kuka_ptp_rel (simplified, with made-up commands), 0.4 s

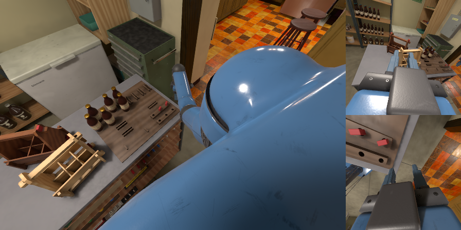R joints 38 32 62 0 -93 -69, 509 -549 101, 1 0 -100, 53 -85 0, 48. L joints 96 -6 143 100 -109 -40, 268 399 446, 96 -24 -13, -24 -97 5, 26. Torso joints 826. Base. Camera 76 -55 878, 37 -38 -84, -72 -69 0

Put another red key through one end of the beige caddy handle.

R: PTP_REL {A1 0.74, A2 0.05, A3 -0.26, A4 0.38, A5 0.19, A6 -0.71}
L: PTP_REL {A1 1.25, A2 -0.58, A3 1.20, A4 1.24, A5 -0.60, A6 0.47}
SET_base({forward 38.5, left 62.5, turn_left -0.04})
